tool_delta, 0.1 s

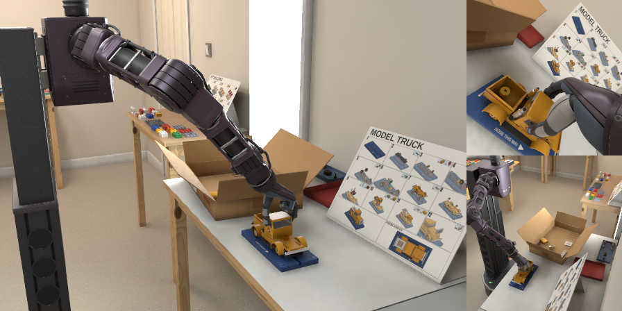R 111 491 1104, 0 100 1, 90 -1 44, 52, tips 14 6 105, 20 71 105, 6 71 105, -9 36 47, -18 35 43. Base. Camera 575, 0 28 96, 100 1 0

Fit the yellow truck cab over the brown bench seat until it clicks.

R500500501500500500485t500527495i500487499m499486497r500499500l500500500 B500500500
